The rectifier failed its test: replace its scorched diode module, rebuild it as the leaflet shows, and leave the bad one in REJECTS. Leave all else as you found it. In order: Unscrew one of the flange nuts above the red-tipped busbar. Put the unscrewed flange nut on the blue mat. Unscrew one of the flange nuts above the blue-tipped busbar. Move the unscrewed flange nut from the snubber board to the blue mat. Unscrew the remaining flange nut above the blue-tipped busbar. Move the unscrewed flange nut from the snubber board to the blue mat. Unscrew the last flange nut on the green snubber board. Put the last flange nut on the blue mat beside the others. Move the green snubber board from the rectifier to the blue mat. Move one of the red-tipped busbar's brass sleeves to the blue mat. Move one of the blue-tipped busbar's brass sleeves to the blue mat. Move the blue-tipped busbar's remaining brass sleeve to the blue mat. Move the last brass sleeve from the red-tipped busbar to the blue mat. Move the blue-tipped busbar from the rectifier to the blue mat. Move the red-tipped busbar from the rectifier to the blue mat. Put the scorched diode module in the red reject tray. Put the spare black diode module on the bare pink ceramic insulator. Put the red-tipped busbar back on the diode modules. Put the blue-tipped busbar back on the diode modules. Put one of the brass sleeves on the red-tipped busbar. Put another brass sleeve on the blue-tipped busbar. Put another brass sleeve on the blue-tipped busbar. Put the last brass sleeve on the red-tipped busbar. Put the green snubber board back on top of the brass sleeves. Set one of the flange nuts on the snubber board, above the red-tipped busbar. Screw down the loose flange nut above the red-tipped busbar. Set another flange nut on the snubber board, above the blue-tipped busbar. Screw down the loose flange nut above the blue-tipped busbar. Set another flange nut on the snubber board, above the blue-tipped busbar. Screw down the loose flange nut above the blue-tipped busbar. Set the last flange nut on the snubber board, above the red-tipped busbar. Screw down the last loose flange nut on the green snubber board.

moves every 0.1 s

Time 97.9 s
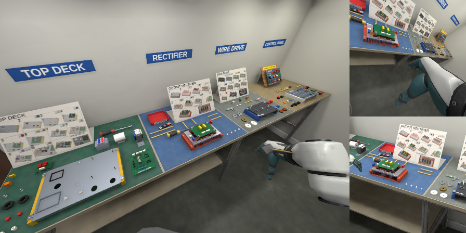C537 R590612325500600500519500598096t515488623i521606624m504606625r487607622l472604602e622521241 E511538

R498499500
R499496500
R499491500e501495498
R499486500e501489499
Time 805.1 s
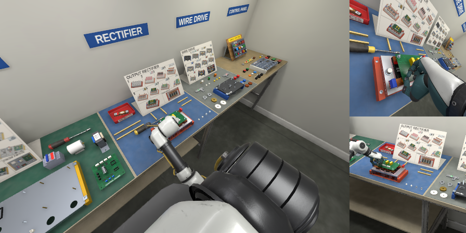C547 R493653366501600509502491600003t517533607i519557608m507545566r490542559l478540553e532634273 E460548

Ri500504500
Rt500499500
Rt500501499i499503500m500499504r500499503l500500502
Rm500499505r500499505l500500503
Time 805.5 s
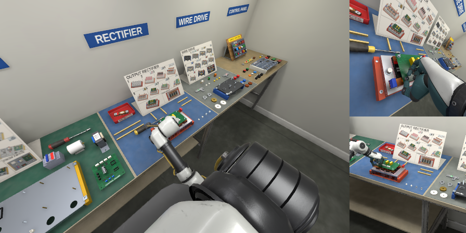C547 R493653366501600509502491600007t517531607i519561608m507544568r490541560l478540554e532634273 E460548

R499498499500490500500m500500505l500500503
R499497500500471500500m500500504r500500504l500500503
R500496501500457500500r500500502
R500497501500452501500r500500502
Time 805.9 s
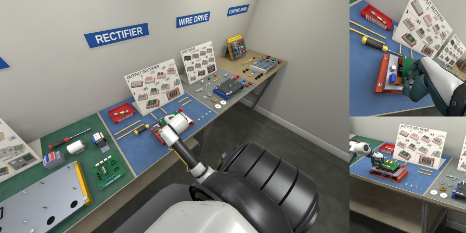C547 R493653367497600508460492591007t517531607i518562608m507544573r490541565l478540558e546633278 E460548

R499498500500453501500m500500501l501500501
R498498499499454501500
R497498498499454501500
R497498499499454501500l500499501
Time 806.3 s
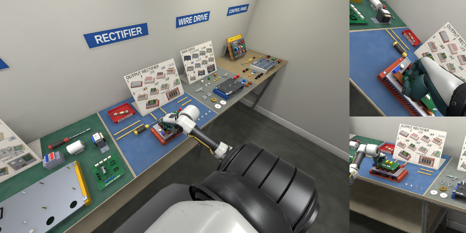C547 R492653366493600504412492547007t517531607i518562608m507544574r490541566l479540559e570620294 E460548

R497498500500454501500
R497498500500454501500
R498499500499452500500
R498500499499449500500
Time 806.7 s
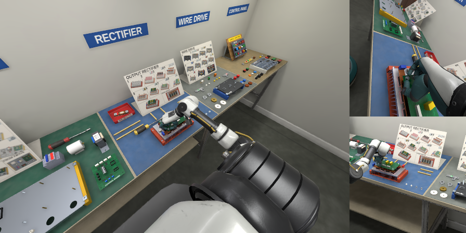C547 R492653366493600499402492482007t517531607i518562608m507544574r490541566l478539559e569613309 E460548

R497499498499452501500
R497498498499471501500
hold
hold
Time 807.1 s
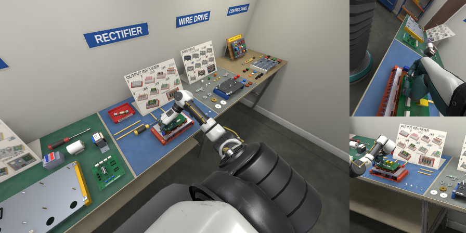C547 R492653365492600496414491449007t517531607i518562608m507544574r490541566l478539559e556614315 E460548

hold
hold
Rt500502500i500498500
Rt500505500i500495500
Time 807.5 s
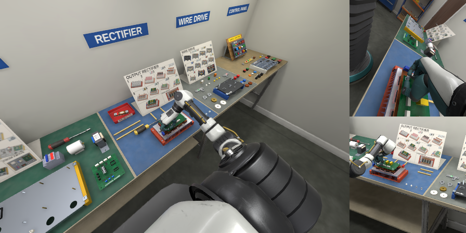C547 R491653365492600495414491449005t517532607i518561608m507544574r490541566l478539559e555614316 E460548

hold
Ri500495500
Rt500498500i501495500
Rt500498499i500499499
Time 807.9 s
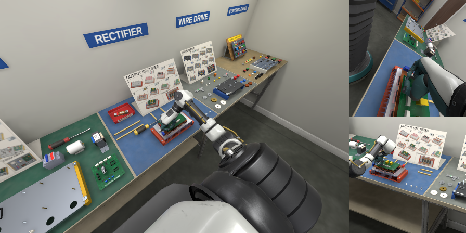C547 R491653365492600495414491449002t517533607i519557609m507544574r490541566l478539559e555614316 E460548

Rt501503497i501496497m500500499r500500499l501500499
R500500500500516500500i501496497m500500497r500500497l501500498
R501500501500538500500t501506497i501495497l501500497
R502499500501550500500t500505498i501495498m500500497r500500497
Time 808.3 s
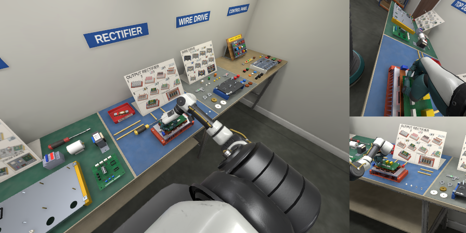C547 R492653366492600498402492481001t518534606i519557607m507544571r490541563l479539557e563613312 E460548

R502499499501551500500m500500497r500500497l500501498
R501499499500549500500t500505498i501494498m500500497
R501499499500548500500t501506497i501493496r500501498l500501498
R501499498501547500500
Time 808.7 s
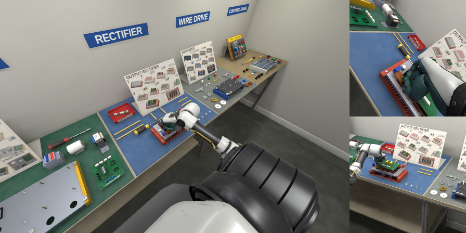C547 R492653366493600504413492548001t518535606i519557608m507544568r490541560l479540555e572617299 E460548

R501499498501546500500t501507496i501492496m500500498r500501498
R501499498501546500500
R500499498500546500500l500500499
R500499498500547499500i501493497
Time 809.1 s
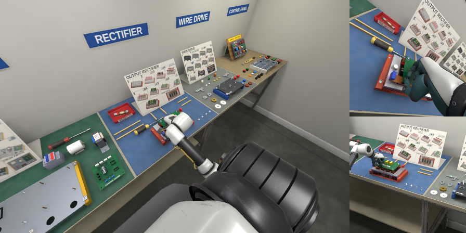C547 R493653366496600508461491591000t518535606i519556607m507544566r490542559l479541554e554630281 E460548

R500499498500549499500
R500499498500538499500t500505497i501495498
R499499498500518499500t500504498i501496499m500500501r500500501l500500501
R500499498500505499500
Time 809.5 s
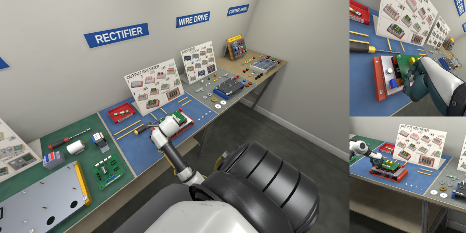C547 R494653366500600509502491600001t517534607i519556608m507544567r490542559l478541554e533634273 E460548

hold
Rm500500501r500500501l501500501
Rt500502499i500498499
Rt500499500i500501500m500500499r500500499l500500499
Rt500497500i500502500m500500499r500500499l499500499
Rt500495501i499504500
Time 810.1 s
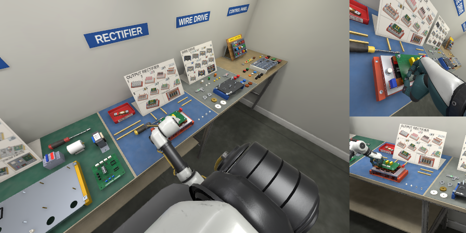C547 R493653366500600509502491600003t517533607i519557608m507544567r490542560l478541554e532634273 E460548

R499499499t500496500
Rt500499500i500502500
Rt500501499i500503500m500500503r500500502l501500502
Rt500502500m500500505l501498503
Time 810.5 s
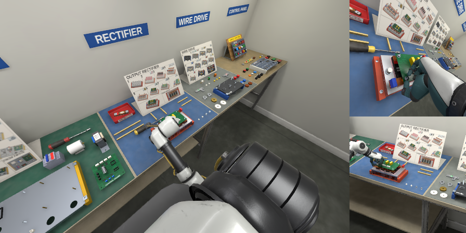C547 R493653366500600508502492600007t517530607i518561608m507544568r490541561l478540555e532634273 E460548

R499498500500488500500m500500506
R499497501500468500500t500501500r499500502l501499503
R500496501500455500500
R500496500500453501500m499500501r500500502
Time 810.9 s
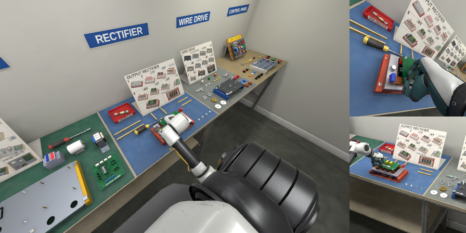C547 R493653367497600508457492590007t517531607i518562608m507544573r490541563l479539558e547632279 E460548

R499497499500454501500r500500502l500500501
R497498499500454501500l500500501
R496499499499454500500m500500501
R497499499499455500500r500499501
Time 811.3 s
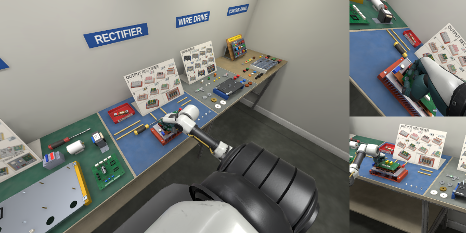C547 R492653366494600504411492546007t517531607i518562608m506544574r490541565l479539559e570620295 E460548

R498498500499454501500
R498498500499453501500r500499501
R498499500499451501500
R498500499499449501500
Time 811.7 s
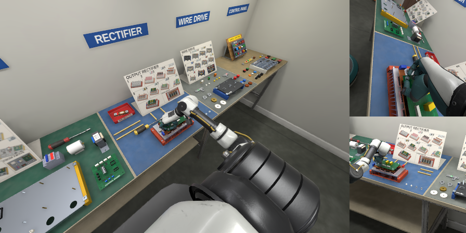C547 R492653366492600499402492480007t517531607i518562608m506544574r490540566l479539559e568613309 E460548

R497499498499454501500
R497498498499473501500
hold
hold
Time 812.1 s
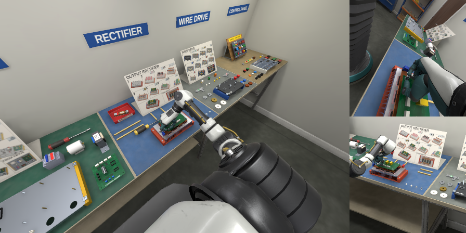C547 R491653365492600495414491449007t517531607i518562608m506544574r490540566l479539559e556614315 E460548

hold
hold
Rt500505500i500495500
hold
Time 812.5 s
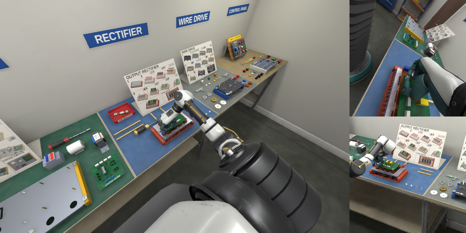C547 R491653365492600495414491449003t517534607i518560608m506544574r490540566l479539559e555614316 E460548

Ri500495500
Rt500498500i500495500
Ri500495500
Rt501502498i501497498m500500499
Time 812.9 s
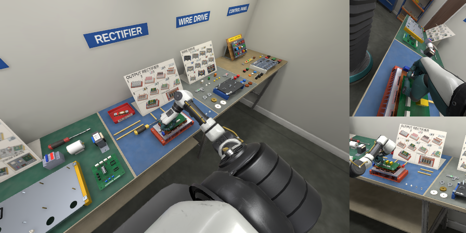C547 R491653365492600495414491449002t517533607i518556609m506543574r490540566l479539559e555614316 E460548

R500499499501508500500t501505497i501497497m500500497r500500498l500501498
R501500500501529499500t501507497i501495496r500500497
R502499500501546499500m500500497r500500497l501500497
R502499499500551500500i501493497m500500497r500500497l501500498
